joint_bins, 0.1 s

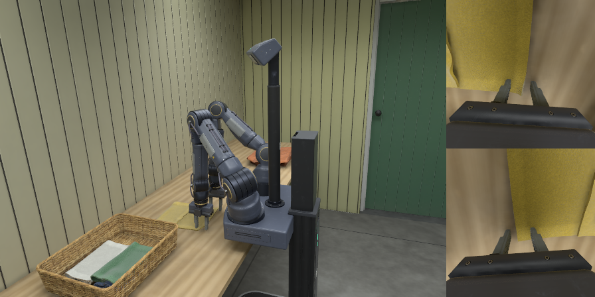R joints -16 52 -10 129 -90 12 4, 335 -140 815, 5 0 -100, 100 8 5, 41. L joints -41 59 -20 126 -24 4 -35, 322 64 815, 5 0 -100, -100 -3 -5, 41. Torso joints 570. Base. Camera -350 1312 1612, 38 -88 -28, -92 -38 -5

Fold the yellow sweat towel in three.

128 128 128 127 131 128 125 84 129 128 128 127 128 129 128 83 128 128 128 128
